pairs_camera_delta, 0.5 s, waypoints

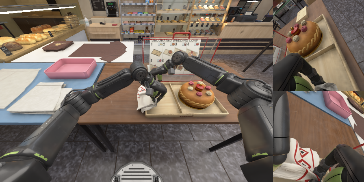R 117 -49 620, -1 71 70, -91 -30 29, 0, tips 18 31 124, 22 46 124, 7 45 124, -13 47 122, -28 49 109. L 116 52 513, 2 71 70, -98 15 -13, 0, tips 15 -31 123, 21 -46 124, 8 -47 125, -12 -47 122, -28 -49 109. Base. Camera 483, 0 -71 -70

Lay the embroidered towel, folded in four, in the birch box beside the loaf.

R: position x=+50 y=+31 z=+31 rotation rx=-0.1 ry=+0.2 rz=-0.1 grip=-1 thumb thumb_x=+2 thumb_y=+34 thumb_z=-15 index index_x=-4 index_y=-18 index_z=-9 middle middle_x=-2 middle_y=-7 middle_z=-4 ring ring_x=+0 ring_y=+0 ring_z=+0 little little_x=+0 little_y=+0 little_z=+0 | L: position x=+49 y=+33 z=+33 rotation rx=+0.1 ry=+0.1 rz=-0.2 thumb thumb_x=+3 thumb_y=-31 thumb_z=-13 index index_x=-2 index_y=+17 index_z=-9 middle middle_x=-2 middle_y=+9 middle_z=-6 ring ring_x=+0 ring_y=+0 ring_z=+0 little little_x=+0 little_y=+0 little_z=+0 | base forward=+0 left=+0 turn_left=+0.0
